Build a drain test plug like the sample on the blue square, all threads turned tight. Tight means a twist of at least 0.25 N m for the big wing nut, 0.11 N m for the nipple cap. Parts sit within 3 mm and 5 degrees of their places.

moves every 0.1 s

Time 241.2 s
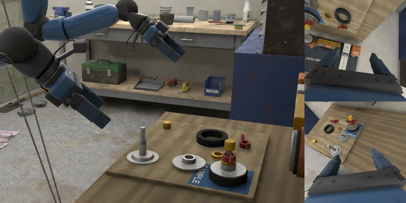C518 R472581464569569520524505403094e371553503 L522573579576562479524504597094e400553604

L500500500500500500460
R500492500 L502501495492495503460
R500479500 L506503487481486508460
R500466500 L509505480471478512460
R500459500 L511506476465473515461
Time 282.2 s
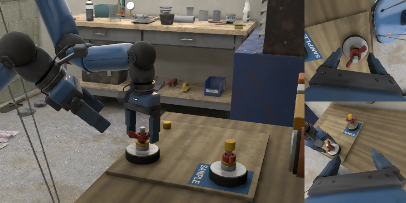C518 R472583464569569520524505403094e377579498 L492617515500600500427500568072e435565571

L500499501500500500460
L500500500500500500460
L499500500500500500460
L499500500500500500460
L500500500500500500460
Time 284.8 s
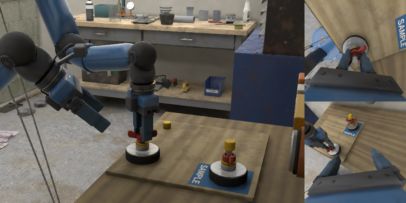C518 R471583464569569520524505403094e377579498 L492617516500600500544500410033e435565571

L498504499500559501500
L498504499500558500500
L498504500500551500500
L498504500500540501500
L498504500500523501500
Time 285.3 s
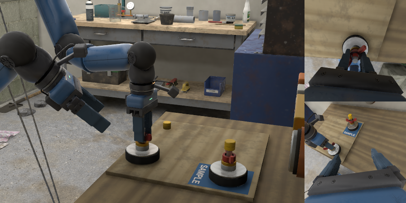C518 R471583464569569520524505403094e377579498 L492617515501600500456500410033e435565571

hold
L498504500500502501500
hold
hold
L498502501500500501540
L498501501500500501540
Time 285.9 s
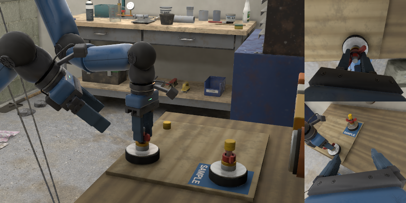C518 R471583464569569520524505403094e377579498 L492617515501600500444500417033e435565571

L499501501500500501540
L499501500500500500540
L500500500500500500540
L499499500500500500533
L500499500
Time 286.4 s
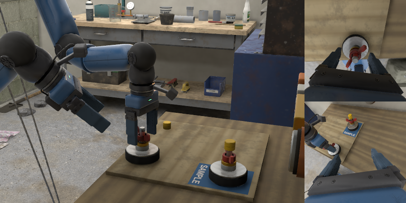C518 R471583464569569520524505403094e377579498 L492617515500600500444500417090e434565571

L500500500
hold
L500500500500497500500
L500500500500484500500
L500499500500468500500
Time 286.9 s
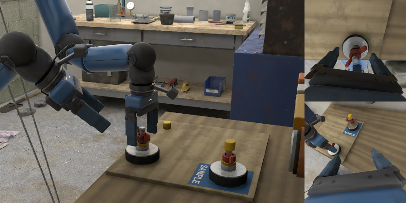C518 R472583464569569520524505403094e377579498 L492618515500600500453500412094e434565571

L500499500500455500500
L500500500500446500500
L500500500500442500500
L500500500500441500500
L500500500500441500500
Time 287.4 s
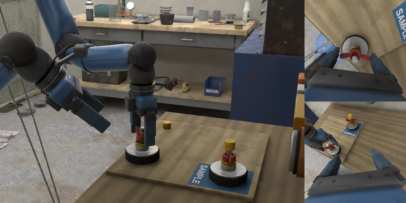C518 R472583464569569520524505403094e377579498 L492618515500600500539500408094e435565571

L499500500500441500500
L499499500500442500500
L500499500500442500500
L500500500500441500500
L500500501500441500500
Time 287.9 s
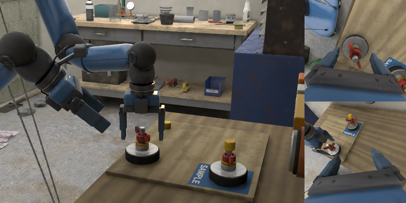C518 R472583464569569520524505403094e377579498 L492617515500600500600500506094e434565571

L500500501500441500500
L500499500500441500500
L500499500500442500500
L500500500500442500500
L500500500500441500500
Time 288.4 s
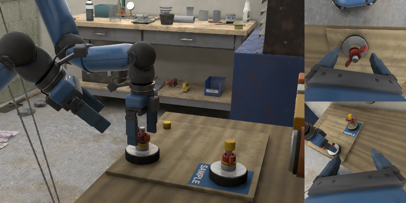C518 R472583464569569520524505403094e377579498 L492617516500600500539500592094e434565571

L500500500500441500500
L500499500500441500500
L500499500500441500500
L500500500500441500500
L499500500500442500500
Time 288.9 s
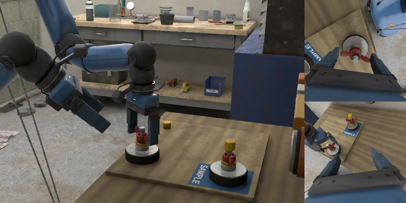C518 R472583464569569520524505403094e377579498 L492617515500600500434500575094e435565571

L499499500500442500500
L500500500500441500460
L500500500500441500460
L500499500500443500460
L500499500500450500460
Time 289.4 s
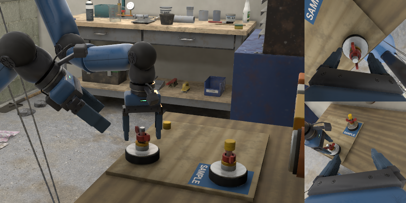C518 R472583464569569520524505403094e377579498 L492617515499600500403500475072e435565571

L500500500500460499460
L500500500500477499460
L499500500500493500460
L500500500500499500460
L500500500500500500467
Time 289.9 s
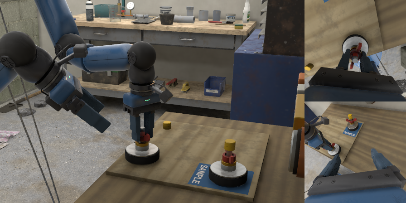C518 R472583464569569520524505403094e377579498 L492617515500600500419500441033e434565571

hold
L500500500500503500500
L500502500500516500500
L500503500500532500500
L500504500500546500500
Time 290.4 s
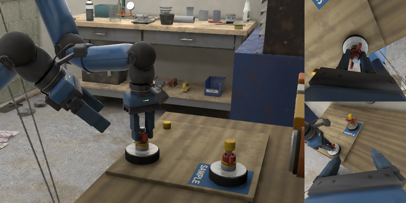C518 R471583464569569520524505403094e377579498 L492617515500600500407500462033e435565571

L500504500500555500500
L500504501500559500500
L500504501500560500500
L500504500500560500500
L500504500500559500500
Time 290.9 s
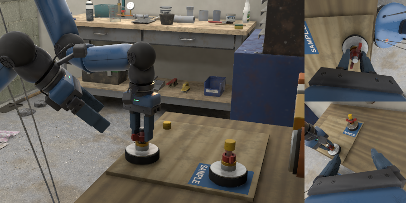C518 R471583464569569520524505403094e377579498 L492617515500600500423500564033e434565571

L500504500500559500500
L500504500500560500500
L500504500500560500500
L500504500500559500500
L501504500500559500500
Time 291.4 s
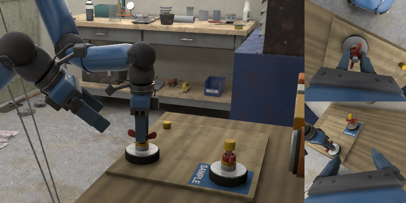C518 R471583464569569520524505403094e377579498 L492617515500600500512500599033e434565571

L501504500500560500500
L500504500500560500500
L500504500500559500500
L500504500500560500500
L500504500500560500500
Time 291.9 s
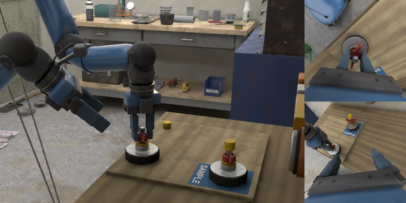C518 R471583464569569520524505403094e377579498 L492618516500600500598500522033e435565571

L500504500500559500500
L500504500500559500500
L500504500500560500500
L500504500500560500500
L500504500500559500500
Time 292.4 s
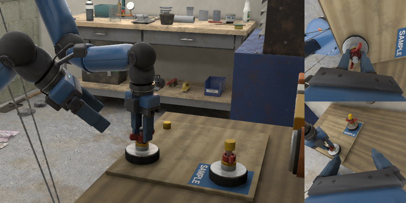C518 R471583464569569520524505403094e377579498 L492618516500600500563500422033e435565571

L500504500500559500500
L500504500500560500500
L500504500500559500500
L500504500500551500500
L500504500500540500500
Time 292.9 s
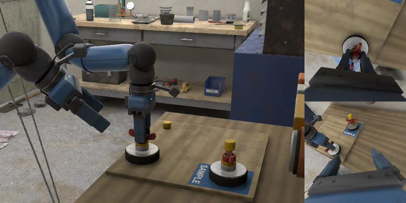C518 R471583464569569520524505403094e377579498 L492618515500600500463500407033e435565571

L500503500500523500500
L500503500500509500500
hold
hold
L500502500500500500540
L500501500500500500540
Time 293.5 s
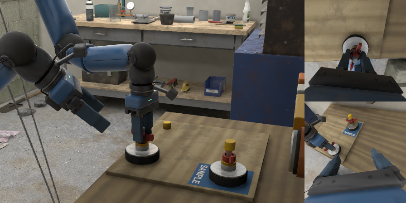C518 R471583464569569520524505403094e377579498 L492618515500600500444500417033e435565571

L500500500500500500540
L500500500500500500540
L500500500500500500540
L499500500500500500540
hold
